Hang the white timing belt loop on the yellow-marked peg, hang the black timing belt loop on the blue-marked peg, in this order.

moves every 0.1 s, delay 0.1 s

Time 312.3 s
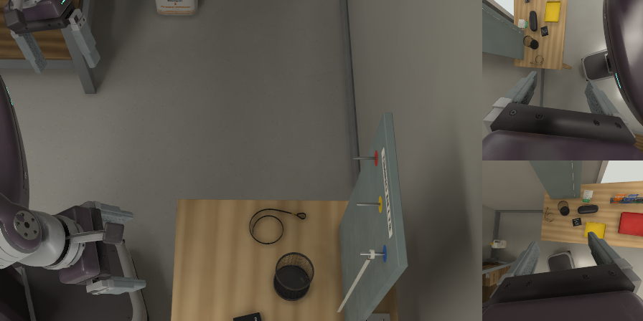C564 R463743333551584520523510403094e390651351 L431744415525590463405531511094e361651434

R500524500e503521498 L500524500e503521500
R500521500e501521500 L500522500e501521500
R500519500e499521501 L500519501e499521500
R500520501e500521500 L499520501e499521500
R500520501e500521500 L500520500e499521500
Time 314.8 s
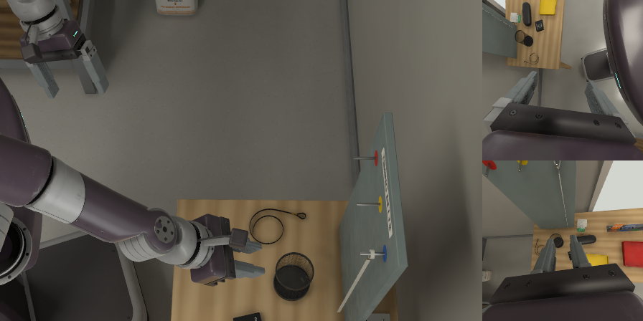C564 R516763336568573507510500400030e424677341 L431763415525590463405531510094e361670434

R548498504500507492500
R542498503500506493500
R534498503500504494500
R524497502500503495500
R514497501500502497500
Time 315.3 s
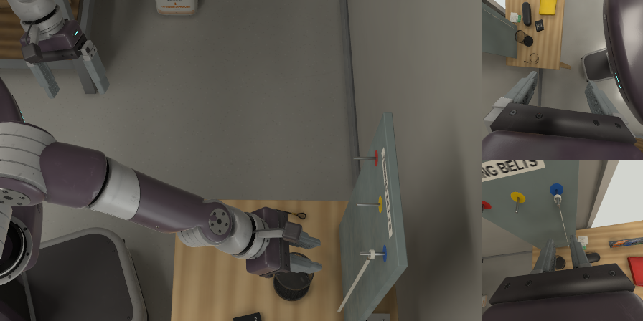C564 R536764338575566500501500400030e436687342 L431763415525590463405531511094e361670434

R507496501
R503497500500501499500
R501498500
hold
hold
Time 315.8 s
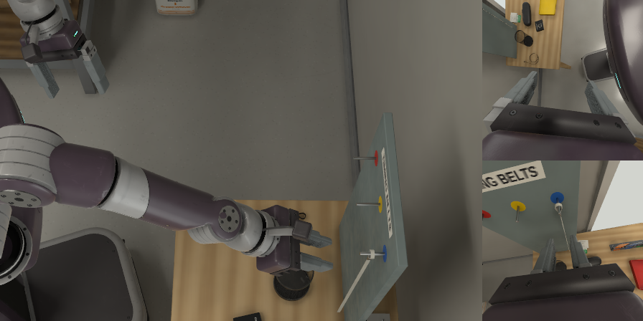C564 R539763338576565499499500400030e437688342 L431763415525590463405531511094e361670434

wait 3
R498498501
hold
hold
R499499500
hold
R501500500500500500490
R506502499
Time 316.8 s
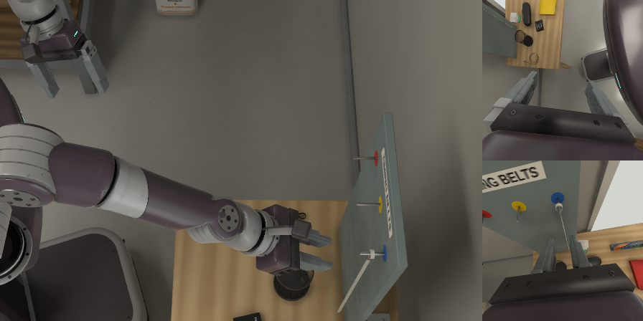C564 R539763338576565499499500400024e437688342 L431763415525590463405531511094e361670434

R513504499
R520506498
R523507498
R521505498500500499500
R517503499
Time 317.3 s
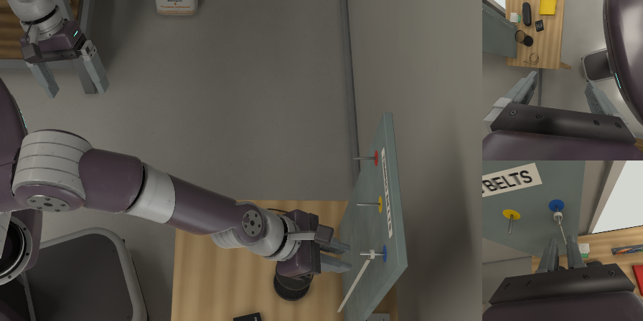C564 R549767337576565500500500400020e448691341 L431763415525590463405531510094e361670434

R513501500
R511499500
R510498500
R507499500
R503498500
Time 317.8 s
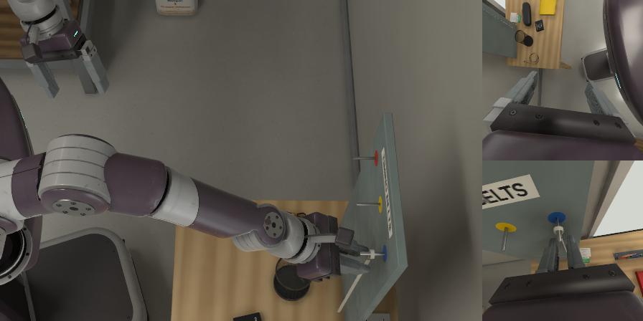C564 R555768337576565500499500400020e454693341 L431763415525590463405531510094e361670434

hold
hold
R499498500500499500480
hold
R499499500500500500500
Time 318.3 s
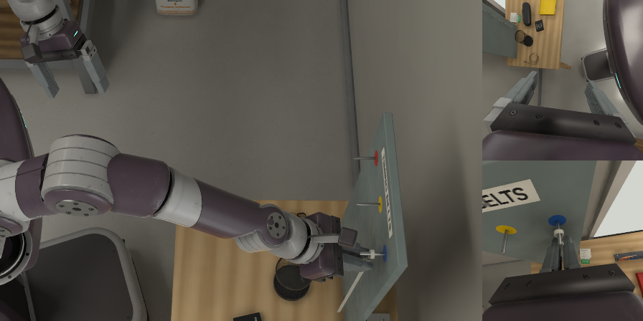C564 R556768337576565500500500400002e454692341 L431763415525590463405531511094e361670434

hold
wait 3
R497498501
R495497501
R491497500
R486498500
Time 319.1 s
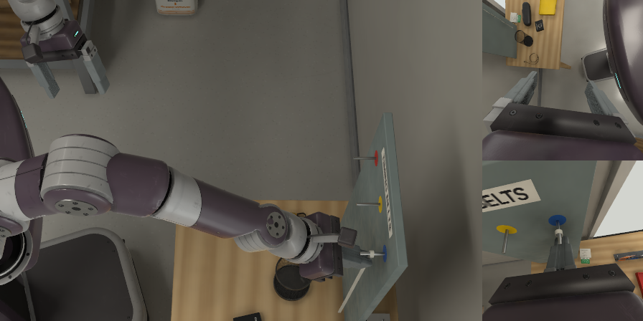C564 R555767337576565500500500400001e452692341 L431763415525590463405531511094e361670434

R481498500
R478499502
R480499509500501500500
R485499517500502500500
R492500529500503500500
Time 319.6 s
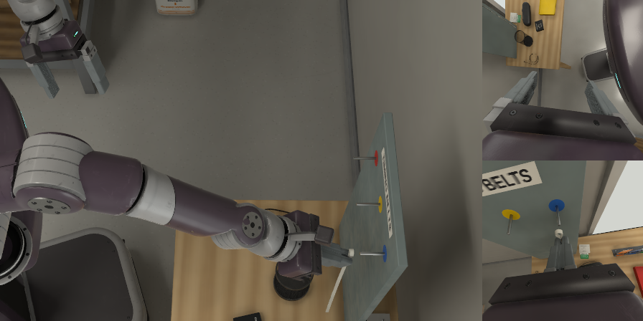C564 R546767339577564499499500400001e443693343 L431763415525590463405531511094e361670434

R497500537500503501500
R499499538500503501500
R501499533500503500500
R503499521
R505499511
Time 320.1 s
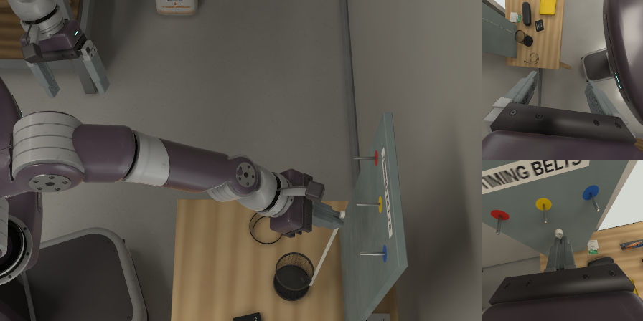C564 R545767357576564495493500400001e443694351 L431763415525590463405531511094e361670434

R504499504
R502499501
hold
R499499500500500500500
hold
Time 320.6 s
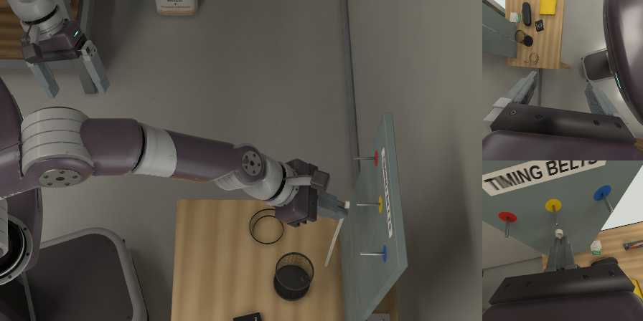C564 R547767358576564495493500400001e444695352 L431763415525590463405531511094e361670434

hold
hold
hold
hold
hold
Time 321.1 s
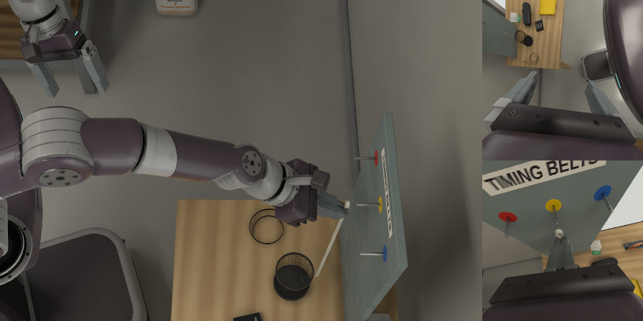C564 R547767358576565495493500400001e444695352 L431763415525590463405531511094e361670434

hold
hold
hold
hold
hold
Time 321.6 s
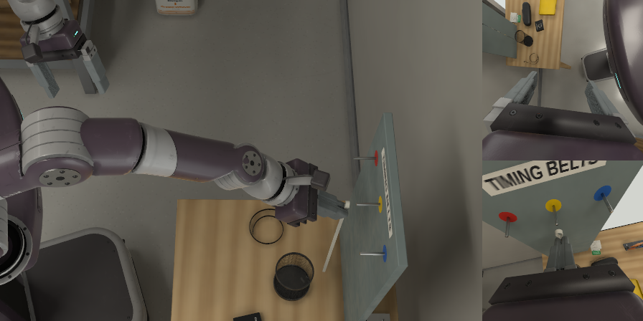C564 R547767358576565495493500400001e444695352 L431763415525590463405531511094e361670434

hold
hold
hold
hold
hold
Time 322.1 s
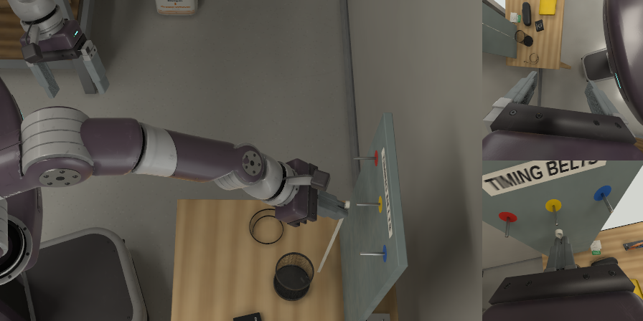C564 R547767358576565495493500400001e444695352 L431763415525590463405531511094e361670434

hold
hold
hold
hold
hold
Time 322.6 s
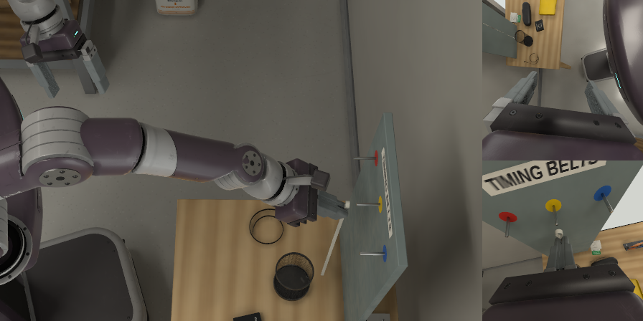C564 R547767358576565495493500400001e444695352 L431763415525590463405531511094e361670434

hold
hold
hold
hold
hold
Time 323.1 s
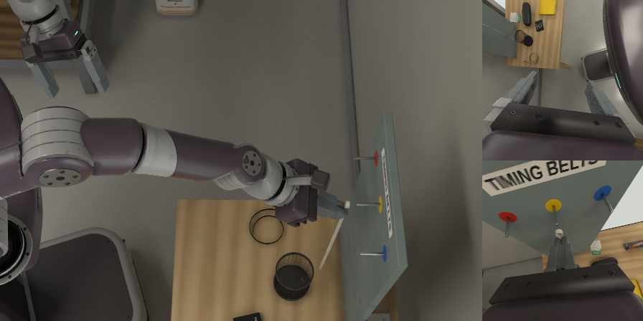C564 R547767358576565495493500400001e444695352 L431763415525590463405531511094e361670434

hold
hold
hold
hold
hold
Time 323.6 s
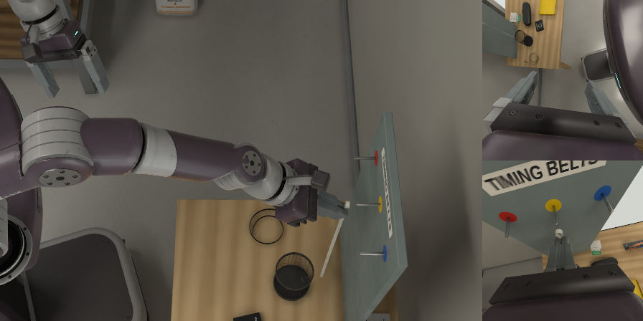C564 R547767358576565495493500400001e444695352 L431763415525590463405531511094e361670434

hold
hold
hold
hold
hold
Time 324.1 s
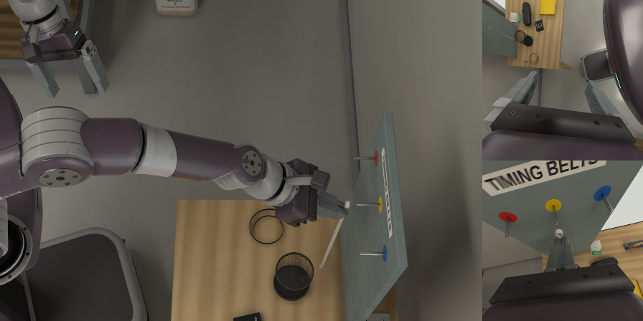C564 R547767358576565495493500400001e444695352 L431763415525590463405531511094e361670434

hold
hold
hold
hold
hold
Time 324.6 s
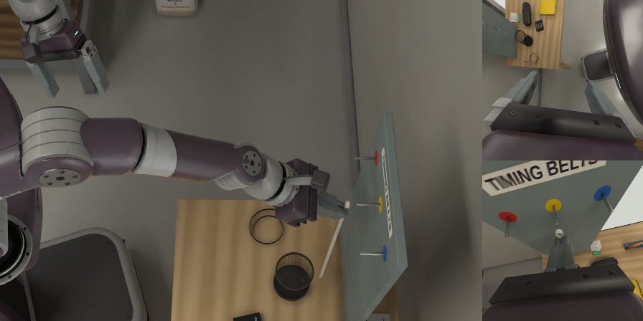C564 R547767358576565495493500400001e444695352 L431763415525590463405531511094e361670434

hold
hold
R503499501
R507499501
R510499500
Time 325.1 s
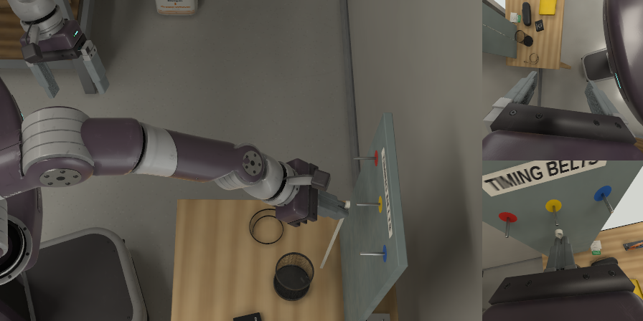C564 R548767358576564495493500400001e446695352 L431763415525590463405531511094e361670434

R511499500
R510500500
R510500500
R508499500
R506499500
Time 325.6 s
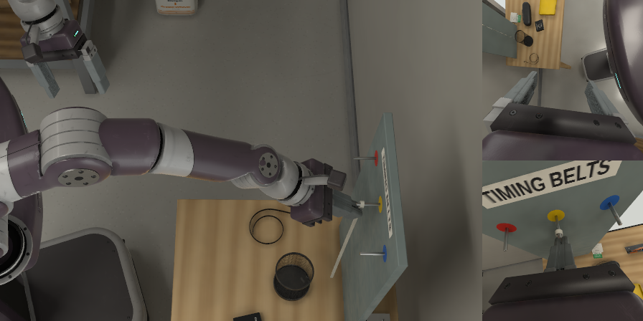C564 R555768358576565495493500400001e451696353 L431763415525590463405531511094e361670434

R503499500
R501499500
hold
hold
hold
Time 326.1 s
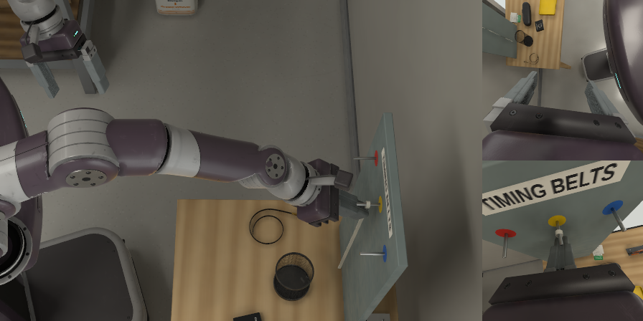C564 R556768358576564495493500400001e452697353 L431763415525590463405531511094e361670434

hold
R499499500500500500521
hold
hold
hold
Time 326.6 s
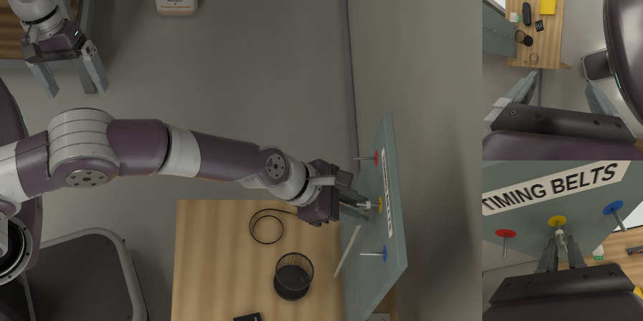C564 R556768358576564495493500400022e452697353 L431763415525590463405531511094e361670434

hold
hold
hold
hold
hold
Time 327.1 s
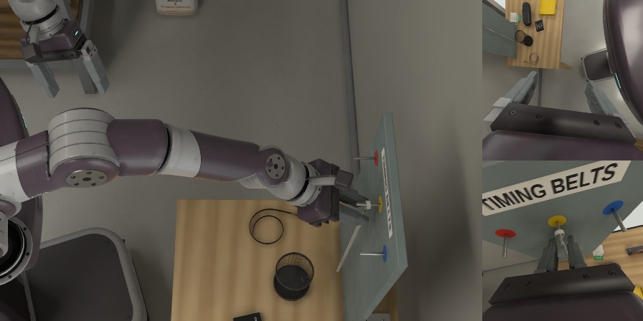C564 R556768358576564495493500400022e452697353 L431763415525590463405531511094e361670434

hold
hold
hold
hold
hold
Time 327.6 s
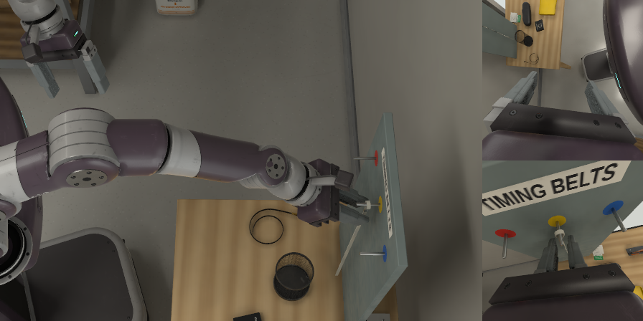C564 R556768358576564495493500400022e452697353 L431763415525590463405531511094e361670434

hold
hold
hold
hold
hold
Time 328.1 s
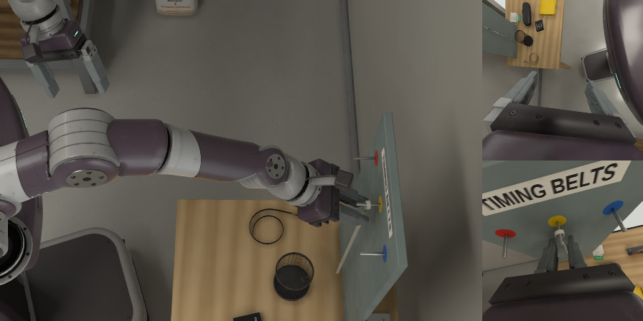C564 R556768358576564495493500400022e452697353 L431763415525590463405531511094e361670434

R492498500
R483498500
R472499500
R464502502500501500512
R461513507500502502500
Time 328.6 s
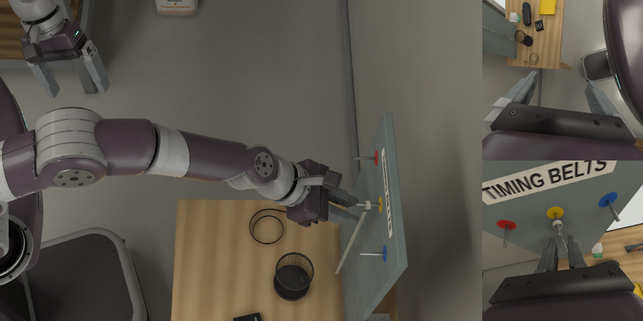C564 R548768358576564495493500400022e443695352 L431763415525590463405530511094e361670434

R465527513501503503500
R477539519501504504500e494523510 Le501500500
R488546522501505505500e506529514 Le501500500
R494549523502505505500
R495548523502504504500
